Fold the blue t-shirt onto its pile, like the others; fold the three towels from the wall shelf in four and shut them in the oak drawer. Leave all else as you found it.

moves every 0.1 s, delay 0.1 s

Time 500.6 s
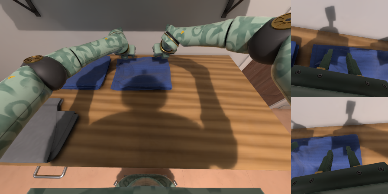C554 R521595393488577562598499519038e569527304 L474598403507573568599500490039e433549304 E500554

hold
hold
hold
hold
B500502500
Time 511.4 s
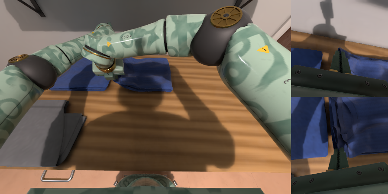C554 R463593345493590543599502511003e533524299 L462594405507574567600496493003e427548303 E500554

B500514500
B500527500
B500539500
R498500499 B500548500
B500550499
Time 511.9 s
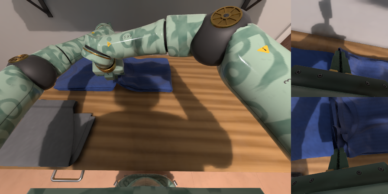C554 R463593345493590543599502511003e536524299 L462594405507574567600496493003e429548303 E500554

B500547499
B500540500
B500529500
B500515500
hold
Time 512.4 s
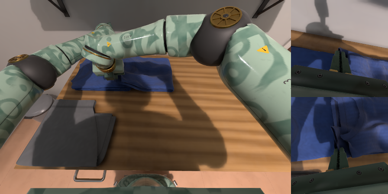C554 R464593345494590543599502511003e535524299 L463594405508574567600496493003e428548303 E500554

L502498499500499501500
hold
L499499500
hold
hold
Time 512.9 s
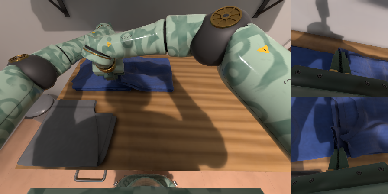C554 R463593345493590543599502511003e534524299 L462594405506574567600497494003e427548303 E500554

hold
hold
hold
R500505500 L500504500
R500510500 L499508500
R500508500 L499507500
